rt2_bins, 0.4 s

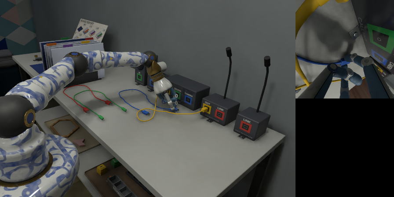R 705 10 11, 22 -47 -85, 34 -78 52, 24, tips 0 28 102, 10 2 144, -18 10 148. Base. Camera -18 -616 513, 60 67 -44, 75 -65 4

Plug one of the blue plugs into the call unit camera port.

0 128 128 128 128 128 128 242 128 128 128 121 127 121 128 128 128 128 128 128
